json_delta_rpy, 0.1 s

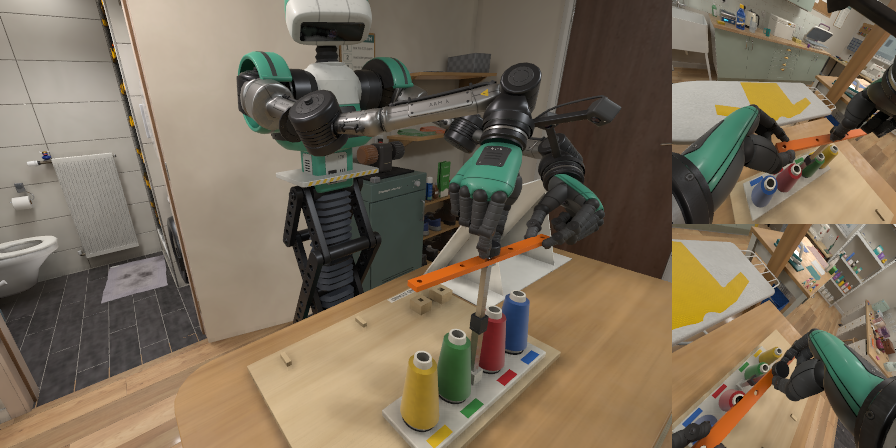R 623 -148 270, 0 0 -100, 26 -97 -1, 10, tips 16 30 124, 15 66 125, 7 45 63, -10 43 56, -22 42 51. L 639 -31 252, -16 -80 -58, -98 20 0, 4, tips 16 -34 124, 16 -61 126, 7 -45 63, -10 -43 56, -22 -42 51. Base. Camera 842 -545 464, -78 51 -36, 56 83 -5

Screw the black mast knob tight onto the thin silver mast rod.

{"right": {"thumb": {"thumb_x": -0.1, "thumb_y": -4.3, "thumb_z": 1.1}, "index": {"index_x": -0.5, "index_y": 4.2, "index_z": 1.1}}, "left": {"grip": 0.00}}
